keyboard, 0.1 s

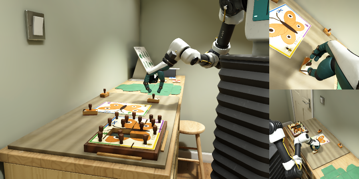R 95 205 1066, 0 100 1, -97 0 24, 26, tips 15 27 124, 24 67 126, 6 68 125, -10 41 66, -21 39 60. Base. Camera 277, 0 19 98, 100 -1 0

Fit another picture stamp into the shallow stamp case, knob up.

> f3 x2 thumb 0 2 0 index 0 -4 0 middle 0 -3 0
